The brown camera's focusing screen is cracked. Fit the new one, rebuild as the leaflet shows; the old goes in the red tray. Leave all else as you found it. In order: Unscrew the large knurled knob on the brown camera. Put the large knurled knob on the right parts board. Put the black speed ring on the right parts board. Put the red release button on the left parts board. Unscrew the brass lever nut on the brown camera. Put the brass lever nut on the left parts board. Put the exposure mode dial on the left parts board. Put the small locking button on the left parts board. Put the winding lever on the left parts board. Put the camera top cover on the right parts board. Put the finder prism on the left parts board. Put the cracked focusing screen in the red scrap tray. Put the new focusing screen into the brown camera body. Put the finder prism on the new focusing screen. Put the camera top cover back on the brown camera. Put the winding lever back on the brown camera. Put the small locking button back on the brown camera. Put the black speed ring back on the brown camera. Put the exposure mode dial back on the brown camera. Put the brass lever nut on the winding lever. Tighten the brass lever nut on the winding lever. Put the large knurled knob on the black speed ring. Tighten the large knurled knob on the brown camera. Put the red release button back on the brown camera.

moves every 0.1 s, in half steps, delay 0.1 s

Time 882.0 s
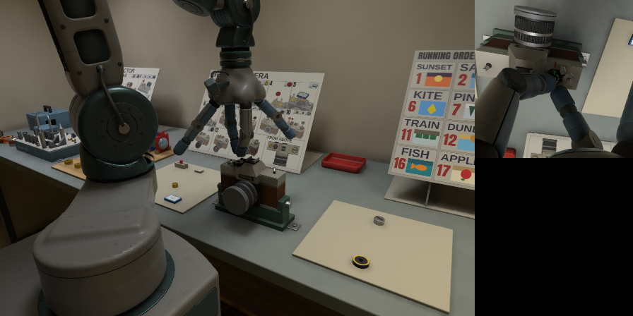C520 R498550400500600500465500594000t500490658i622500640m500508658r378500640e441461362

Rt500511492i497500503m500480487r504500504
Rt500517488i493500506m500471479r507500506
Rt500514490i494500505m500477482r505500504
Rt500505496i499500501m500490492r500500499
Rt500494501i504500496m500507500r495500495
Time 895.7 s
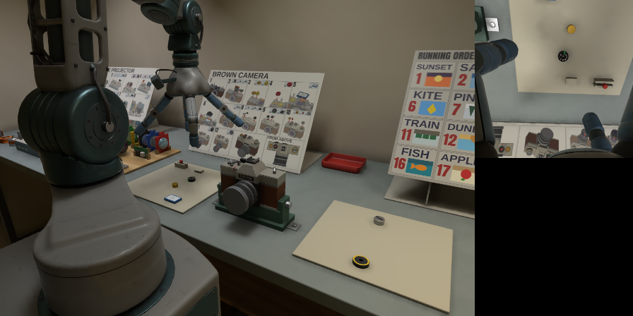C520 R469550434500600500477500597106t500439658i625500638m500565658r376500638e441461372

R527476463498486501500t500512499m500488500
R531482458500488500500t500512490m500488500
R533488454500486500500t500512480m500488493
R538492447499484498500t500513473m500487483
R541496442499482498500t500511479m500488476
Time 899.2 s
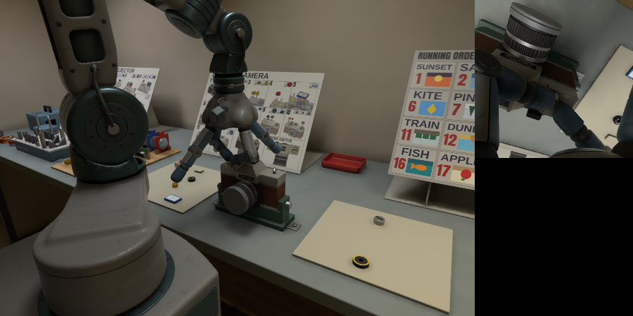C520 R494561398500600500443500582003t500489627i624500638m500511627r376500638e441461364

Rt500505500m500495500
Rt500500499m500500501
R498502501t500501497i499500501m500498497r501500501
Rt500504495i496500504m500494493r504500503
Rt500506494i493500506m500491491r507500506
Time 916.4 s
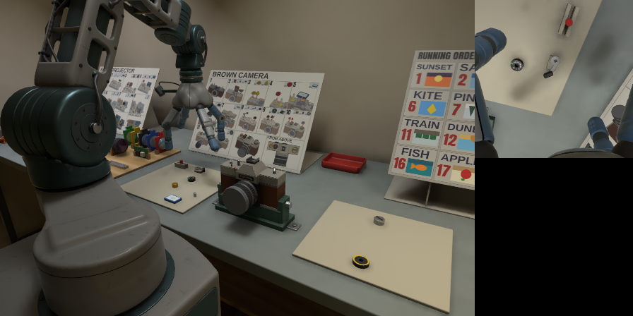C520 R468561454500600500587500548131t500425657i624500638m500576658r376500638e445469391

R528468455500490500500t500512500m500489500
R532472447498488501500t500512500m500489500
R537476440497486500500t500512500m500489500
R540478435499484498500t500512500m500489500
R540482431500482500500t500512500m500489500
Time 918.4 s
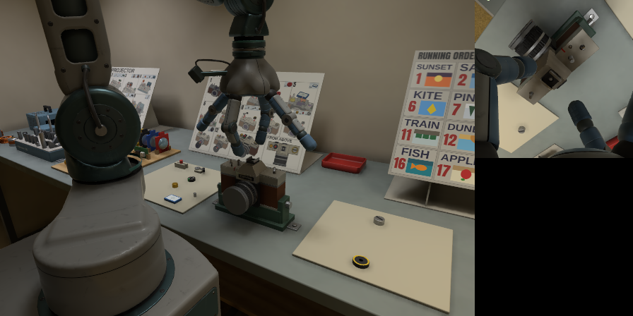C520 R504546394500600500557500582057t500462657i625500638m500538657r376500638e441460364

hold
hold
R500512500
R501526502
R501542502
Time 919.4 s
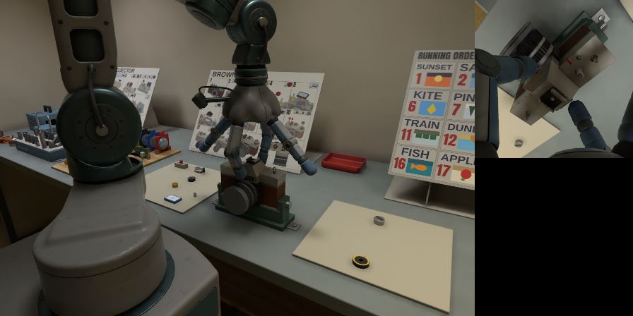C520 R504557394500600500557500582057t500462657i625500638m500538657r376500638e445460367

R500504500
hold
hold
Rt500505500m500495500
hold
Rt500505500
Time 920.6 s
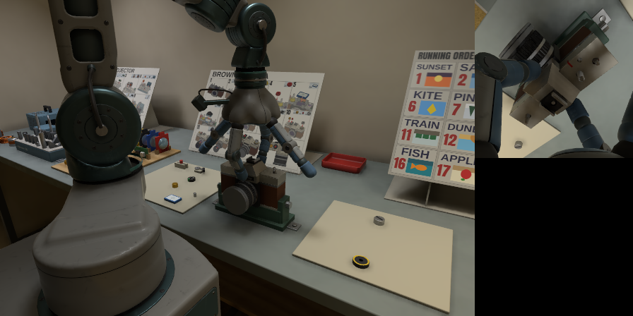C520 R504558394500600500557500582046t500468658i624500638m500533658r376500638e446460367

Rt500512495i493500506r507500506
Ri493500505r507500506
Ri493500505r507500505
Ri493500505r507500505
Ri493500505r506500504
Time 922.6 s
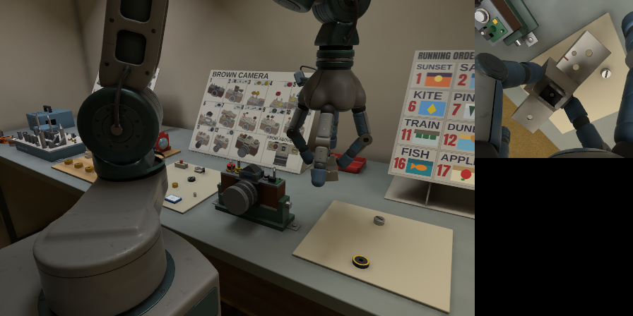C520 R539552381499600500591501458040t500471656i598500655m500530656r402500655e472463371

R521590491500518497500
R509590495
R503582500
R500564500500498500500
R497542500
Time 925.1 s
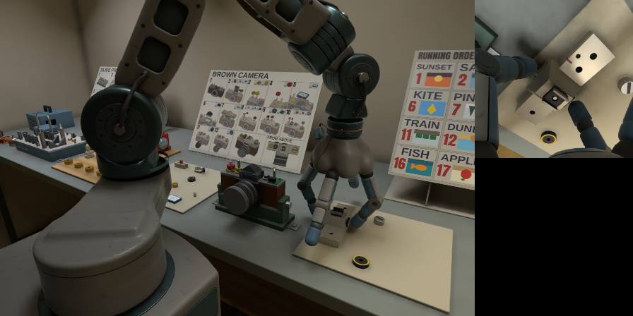C520 R544578379500600500582500443057t500462657i624500638m500538657r376500638e487469372

R479416506500488500500t500511500m500489500
R467422510500472500500t500511500m500489500
R454432516498444501500t500504500m500496500
R442440520498416501500t500509497i498500502m500486495r501500501
R430450524500398503500t500503500i501500500m500496500r500500499
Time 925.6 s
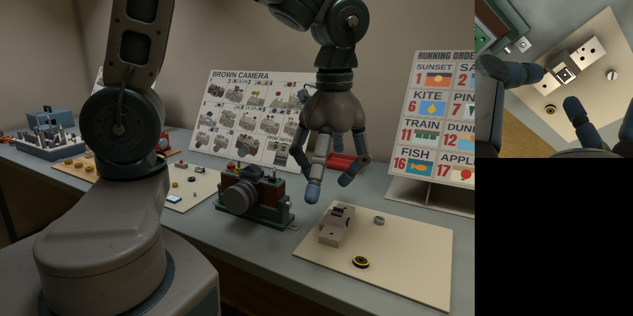C520 R537557381501600500592499461037t500472657i624500638m500529657r376500638e472463371

R419460526500392503500t500511496i498500502m500483493r501500501
R411468529498388501500t500499502i501500499m500502503r499500499
R408474532498388501500t500509496i498500502m500487494r502500502
R411484529498402501500t500495502i501500499m500506503r500500499
R425494524500422503500t500496502i501500499m500506503
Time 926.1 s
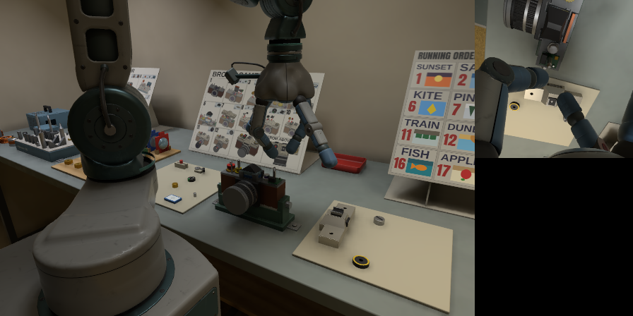C520 R519547388501600500589499546020t500479656i623500639m500518655r376500638e450460368

R447504516500454503500r499500499
R472510509501480502500
R488510504r500500501
R497504502500500500500r499500500
R500500500m500501500
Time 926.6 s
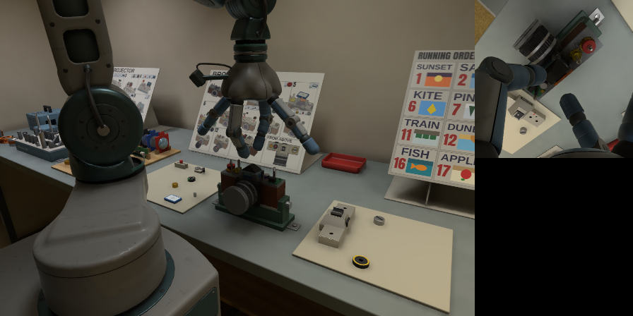C520 R504547393500600500557500582029t500475657i624500638m500524658r376500638e441461364

hold
R502500499
hold
hold
R500508500
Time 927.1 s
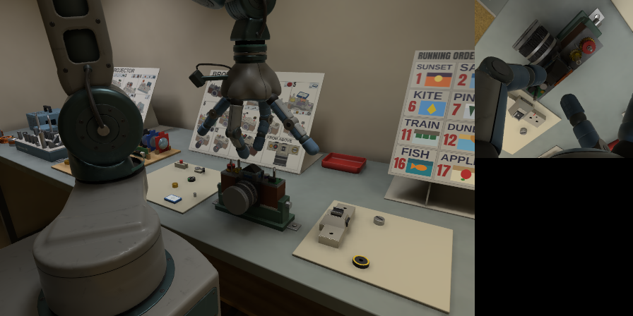C520 R504547393500600500557500582030t500475658i624500638m500525658r375500637e441461364

R500518500
R500530500
R501536502
R500532500
R500520500
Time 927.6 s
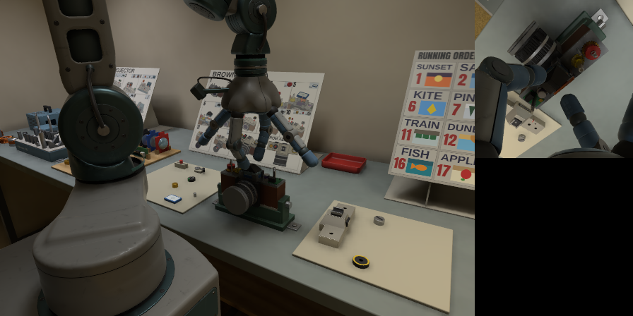C520 R504554393500600500557500582030t500475658i624500638m500525658r375500637e443460365

R499510498
R500506500
hold
R500502500
Rt500505500m500495500
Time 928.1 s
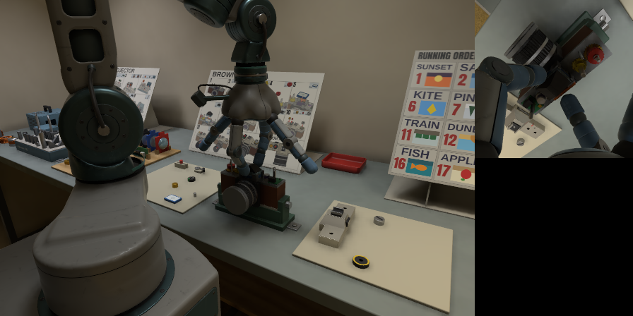C520 R504556393500600500557500582030t500475658i624500638m500525658r375500637e444460366

hold
Rt500505500m500495500
Rt500505500m500495500
Rt500505500m500495500
Rt500505500m500495500
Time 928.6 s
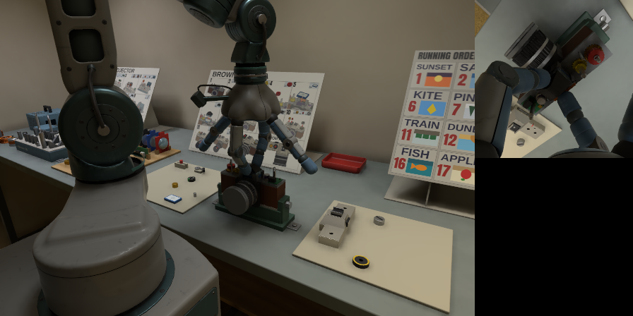C520 R504556393500600500557500582018t500482658i624500638m500519658r375500637e444460366

Rt500502499i499500501m500496498r501500501
Rt500505497i494500505m500491495r504500504
Ri493500506r507500506
Rt500507497i493500506m500490496r507500506
Ri493500505r507500506
Ri493500505r507500505
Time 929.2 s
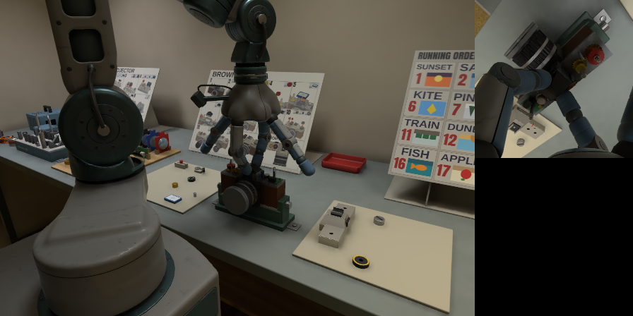C520 R504556393500600500557500582015t500483658i618500643m500517658r381500643e444460366

Ri493500505r507500505
Ri493500505
R500492500i493500505r506500504
R500478500i494500504r506500504
R498462507
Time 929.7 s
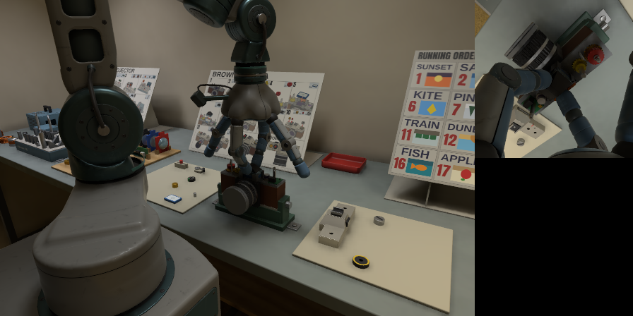C520 R504556393500600500557500582015t500483658i609500650m500517658r389500648e444460366

R490454516
R476462537
R460480562
R448500582
R439516597e505502522
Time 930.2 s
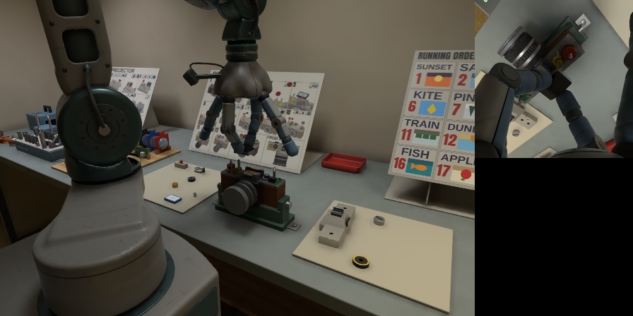C520 R499547400500600500557500582015t500483658i604500653m500518658r394500652e440460364

R437528598
R441538590
R452546578
R460556565
R466564550
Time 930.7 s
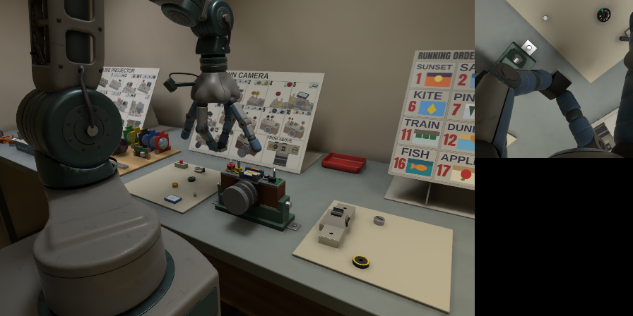C520 R485555424500600499557501582015t500483658i604500653m500518658r394500652e443462372

R476574537
R486578524
R494578512
R498566504
R500546500
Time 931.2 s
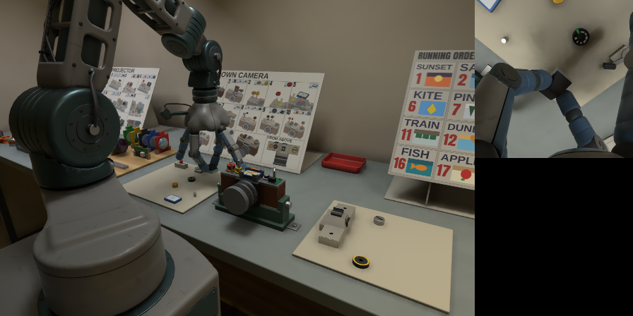C520 R479571433500600499557500582015t500483658i604500653m500518658r394500652e448466384

R502526499
R502512499
R502506499t500503499m500495498
Rt500501500m500501500
Rt500498500m500502500
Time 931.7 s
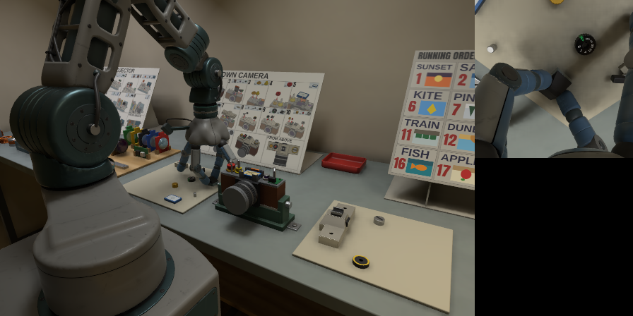C520 R479580433500600500557500582015t500483658i604500653m500518658r394500652e450468387

Rt500496500m500504500
Rt500492499i506500497m500508499r495500497
Ri512500492m500507499r488500492
Ri515500489m500504499
Rt500499500m500500499r491500493
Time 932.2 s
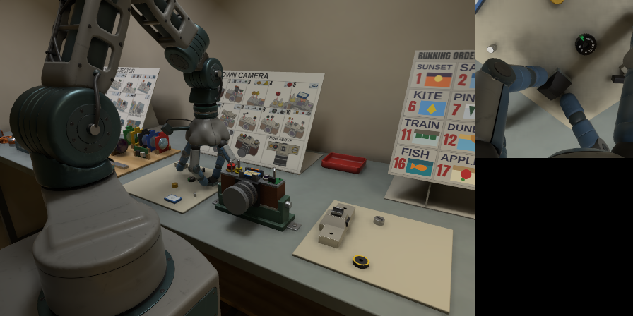C520 R479581433500600500557500582029t500476657i609500650m500525658r390500650e450468387

Ri509500492m500499500r493500494
Rt500501500r494500495
Ri504500496r495500495
hold
hold
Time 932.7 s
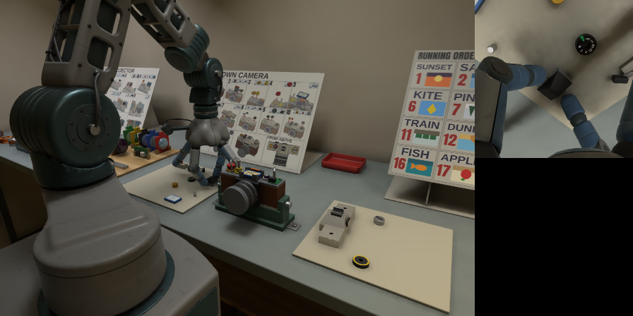C520 R479581433500600500557500582030t500475657i623500639m500525657r378500640e450468387

R500488500
R502470499r499500499
R502448496
R504432492t500504500m500495500
R507426487
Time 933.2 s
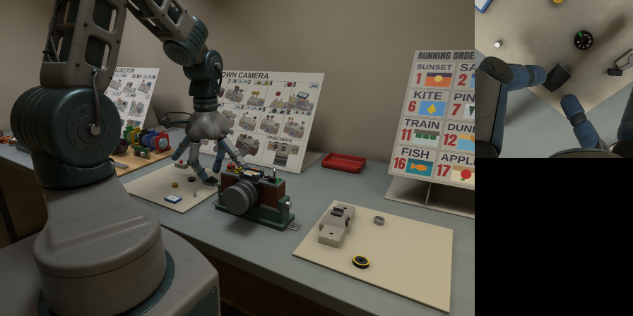C520 R479576433500600500557500582030t500476657i624500638m500525658r377500639e448466384

R514428479t500505500m500495500
R522434467t500505500m500495500
R528440458t500502500m500498500
R535448447t500508496i498500502m500486493r501500501
R540456438t500501500i500500499m500498499r500500499
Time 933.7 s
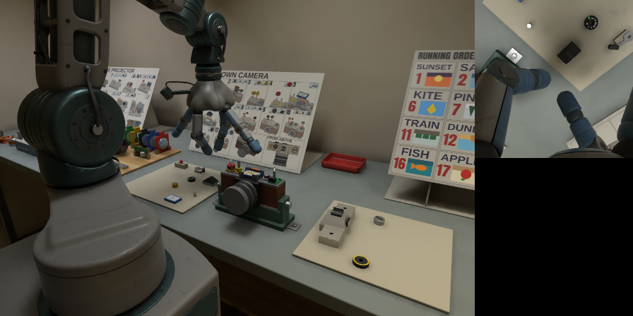C520 R482558427500600501557499582018t500482657i624500638m500519658r376500638e444462373

R549464426t500510495i498500502m500484491r502500501
R554470417t500517490i495500505m500475483r505500504
R558476411t500522485i493500506m500469476r507500505
R556482413t500492504i502500498m500512506r498500498
R547494424t500493504i502500498m500510505r498500499
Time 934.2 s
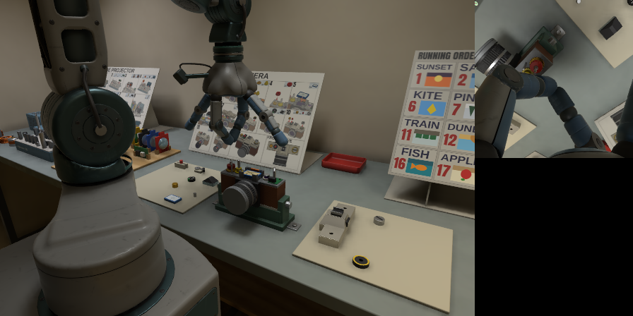C520 R494548409500600501557499582000t500491653i621500641m500505650r379500641e440460364

R538506442i499500501r499500500
R524514463t500500499i495500504m500499500r502500502
R514516482t500510494i494500505m500485491r507500505
R505510493t500518489i494500504m500474482r507500505
Rt500517489i493500505m500475481r507500505
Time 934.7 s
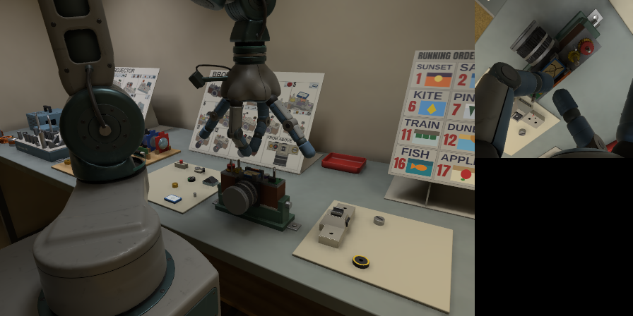C520 R504548393500600501557500582001t500488654i617500644m500509653r381500643e441461365

Rt500512493i493500505m500482487r507500505
Rt500505497i493500505m500491494r507500505
R500500500t500499500i493500505m500499499r507500505
Rt500494503i493500504m500508504r507500504
Rt500492504m500511505r507500504
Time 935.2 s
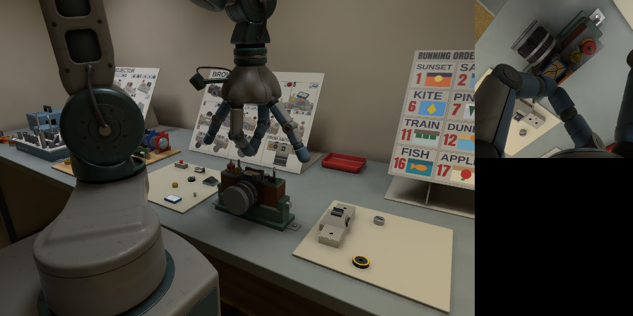C520 R504549393500600500557500582000t500491652i608500650m500505650r391500649e441461365

Ri501500499
Rt500507496m500491494r498500499
Rt500520487m500472480
Rt500530477i499500500m500460463r499500499
Rt500521484i495500503m500470473r506500503
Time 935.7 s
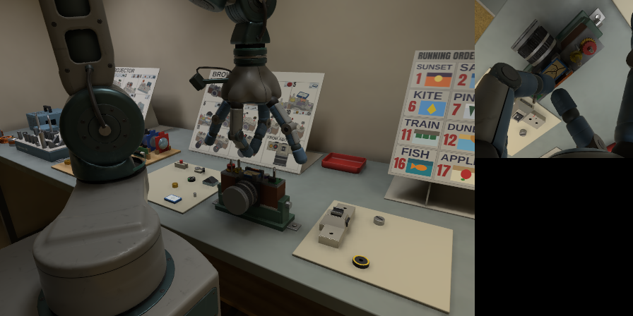C520 R504549393500600500557500582000t500491652i606500652m500505650r395500652e441461365

Rt500515490i492500504m500478482r508500504
Rt500509494i492500504m500485489r508500504
Rt500503497i492500504m500493494r508500504
Rt500498501i492500503m500501500r508500503
Rt500493503i492500503m500510504r508500503
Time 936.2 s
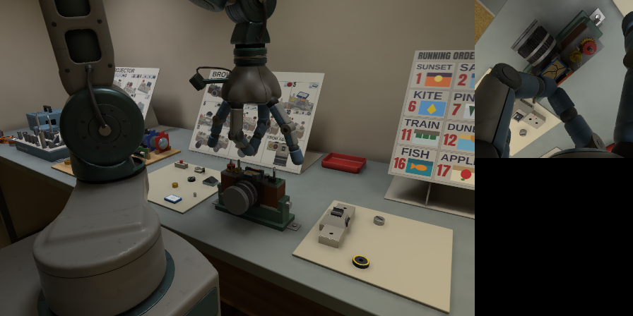C520 R504549393500600500557500582000t500491651i598500656m500504649r403500656e441461365

Rt500490505i497500501m500514507r503500501
Rt500497502i508500496m500505503r491500496
Rt500515492i514500494m500480487r486500494
Rt500529480i512500495m500461467
Rt500527480i504500498m500463466r496500498
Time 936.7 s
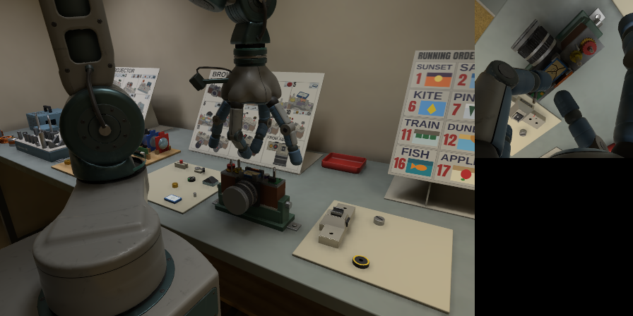C520 R504549393500600500557500582011t500484655i595500657m500514654r405500657e441461365

Rt500518487i495500502m500475478r506500503
R500504500t500512491i492500504m500482485r508500504
R500512500t500507495i492500504m500489491r508500504
R500524500t500501499i492500503m500497497r508500503
R500534500t500496502i492500503m500505502r508500503
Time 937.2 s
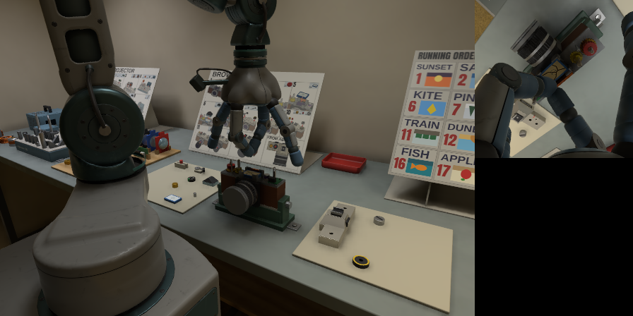C520 R504550393500600500557500582000t500491651i597500657m500503648r404500657e442461365

R500536500t500490505i493500503m500513507r508500503
R500526500t500490505i502500499m500514507r497500499
R500516500t500497502i512500495m500505503r488500495
R500510500t500507497m500493496r487500494
Ri507500497m500490496r493500497
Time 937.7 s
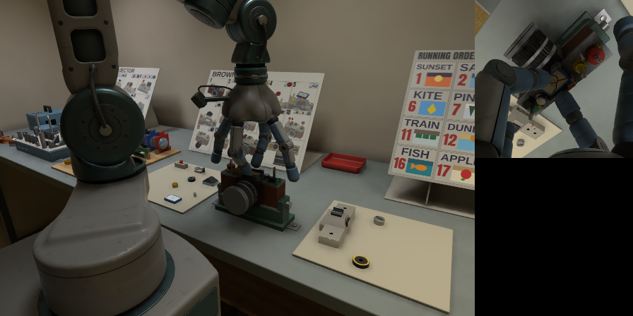C520 R504557393500600500557500582016t500481656i593500658m500516654r407500658e445460366

R500502500t500506498i501500499r499500499
Rt500493504i519500487m500511506r481500488
Rt500494505i524500483m500509507r476500483
Rt500497504
Rt500502501
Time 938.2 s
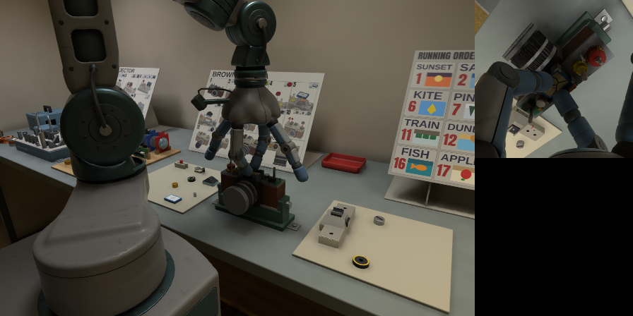C520 R504558393500600500557500582012t500483656i613500647m500514655r387500647e445460366

Rt500505500m500499501
Rt500505500m500498501
Rt500505500m500497501
Rt500506500m500497501
Rt500501499m500496500
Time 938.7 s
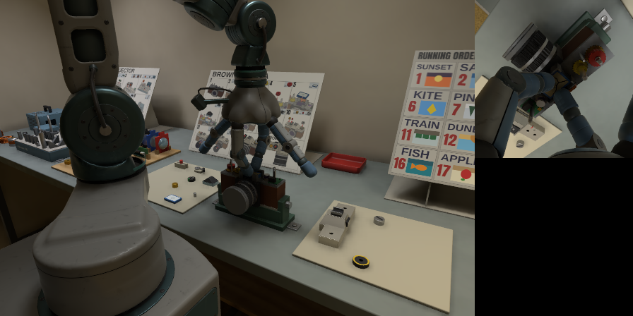C520 R504558393500600500557500582005t500488658i624500638m500513657r376500638e445460366

Rt500502499m500498499
Rt500505497i498500502m500494496r501500501
Rt500509496i495500505m500490494r504500504
Rt500510495i493500506m500487493r507500506
Ri493500505m500487493r507500506
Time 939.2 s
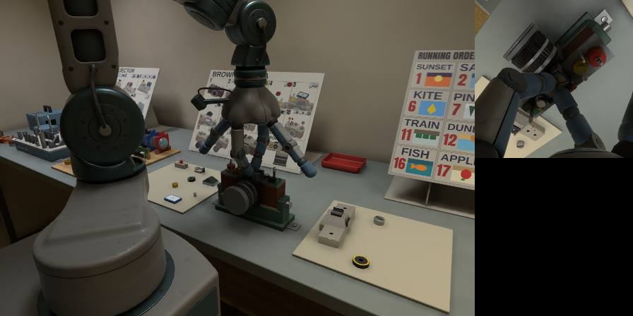C520 R504558393500600500557500582004t500489658i623500639m500512658r376500639e445460366

Ri493500505r507500506
Ri493500505r507500505
Ri493500505r507500505
Ri493500505r506500504
R501494502i493500505r507500504
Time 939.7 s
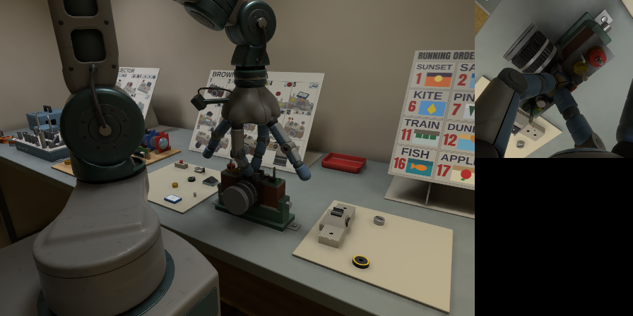C520 R504558393500600500557500582004t500489658i611500648m500512658r388500648e445460366

R501482502500500500500i493500504r506500504
R504466502500498500500i494500504r506500504
R512452509500496500500i496500502r506500503
R527454522500492500500i497500502r502500501
R553472542500484500500i499500500
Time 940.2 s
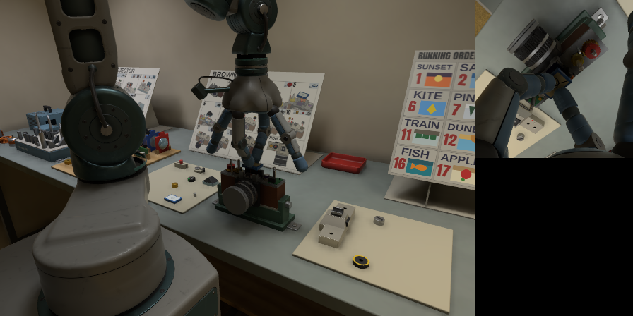C520 R505551393500600500556500583004t500489658i603500654m500512658r396500653e443460365

R577494562500476500500i499500500r502500501e580508544
R590510572500472500500
R591520576500470500500i497500501r502500501
R596524577502468499500
R596528577503468500500
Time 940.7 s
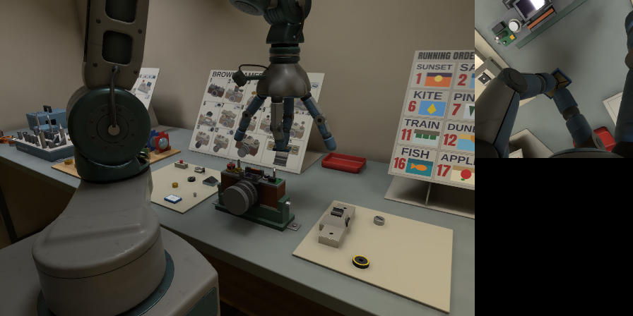C520 R521549407500600499540501592004t500489658i601500654m500512658r399500655e464463376

R593528577502468499500
R595528575502468499500
R596526577503468498500
R595526575503470498500
R595528578502470499500e595572553
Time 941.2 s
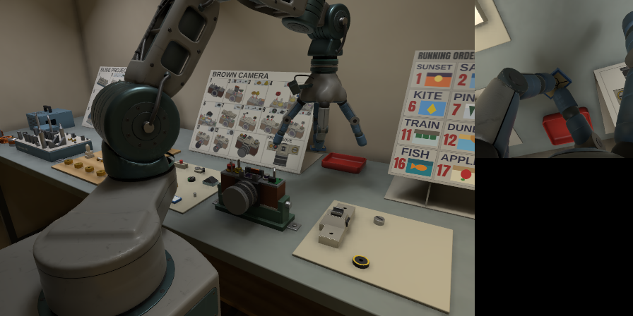C520 R546556427499600499512501599004t500489658i598500655m500512658r399500655e491474390

R593530577502470499500e596582551
R590532572503474498500
R578532561504482499500
R564534549503490500500
R546532535502496499500
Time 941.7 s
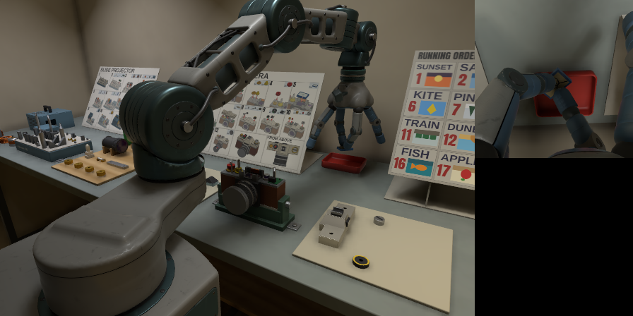C520 R572564447499600499486501599004t500489658i598500655m500512658r399500655e516495402

R526526520
R512516509
hold
hold
R501498502502500499500
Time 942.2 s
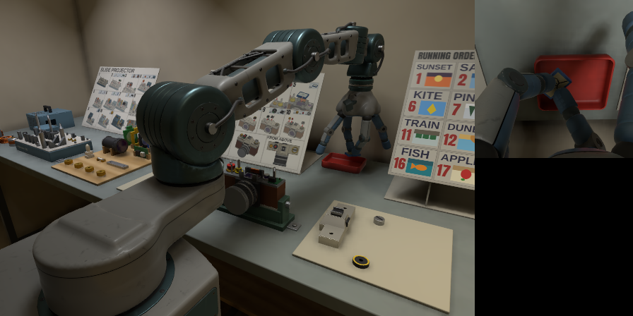C520 R578570452500600499484501599004t500489658i598500655m500512658r399500655e525506404

hold
hold
R501512504
R501526512
R503538513
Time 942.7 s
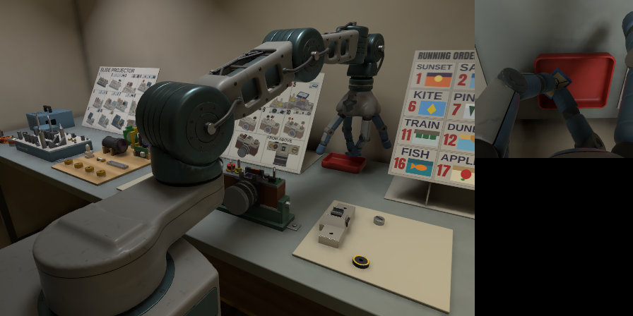C520 R578571453500600500484500599004t500489658i598500655m500512658r399500655e525506404

R502544509
R502536503
R501526502
R500516500
R500510500r501500500
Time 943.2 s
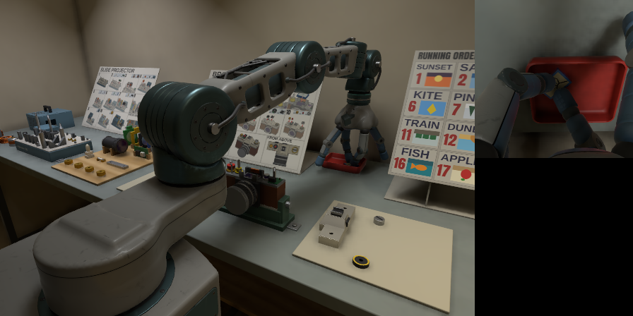C520 R579580455500600500484500599004t500489658i598500655m500512658r399500655e526512405

R500504500t500506496i506500497m500491495r495500497
Rt500499498i518500490m500498498r486500491
Rt500495500m500503500r485500491
Rt500494500i517500488m500504500r486500490
Rm500505501r487500489
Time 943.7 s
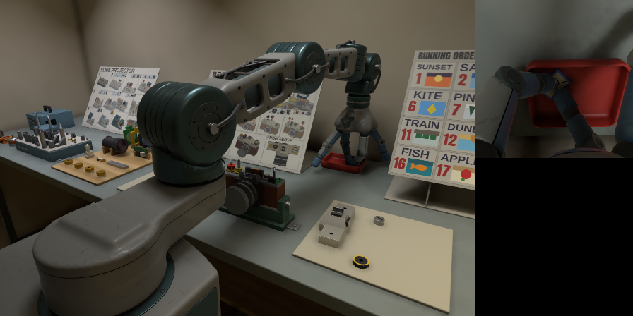C520 R579581455500600500484500599005t500488657i612500648m500512657r389500648e526512405

Rt500498500i507500494
Ri505500495m500501500r494500495
hold
hold
R500484500
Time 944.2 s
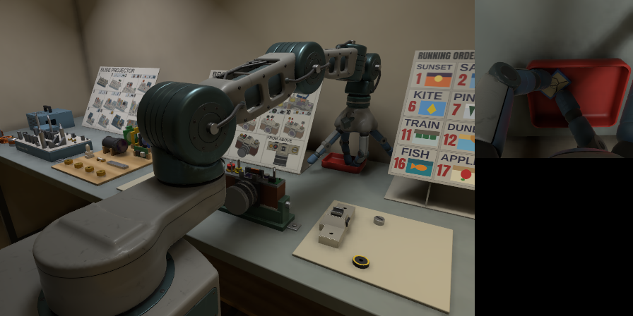C520 R579581454500600500484500599014t500483657i623500639m500516658r376500638e526512405

R499466498
R489442489e482462496
R473424475m500501500
R448420457
R426430436498502501500
